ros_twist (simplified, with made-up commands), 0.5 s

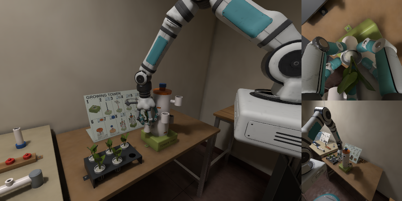R 563 -43 912, -5 -15 -99, -35 -92 15, 43, tips 0 -30 146, 27 -9 146, 17 24 146, -18 24 146, -28 -9 146. Base. Camera 199 564 1254, 47 -83 -30, -86 -51 5

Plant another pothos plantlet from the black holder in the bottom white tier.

twist: {linear: {x: 0.001, y: 0.003, z: 0.010}, angular: {x: 0.00, y: 0.00, z: 0.00}}
gripper: {position: 0.052}
thumb: {thumb_x: 0.000, thumb_y: -0.009, thumb_z: 0.002}
index: {index_x: 0.010, index_y: -0.004, index_z: 0.002}
middle: {middle_x: 0.008, middle_y: 0.007, middle_z: 0.000}
ring: {ring_x: -0.005, ring_y: 0.006, ring_z: 0.000}
little: {little_x: -0.010, little_y: -0.004, little_z: 0.001}
cmd_vel: {linear: {x: 0.000, y: 0.000}, angular: {z: 0.000}}
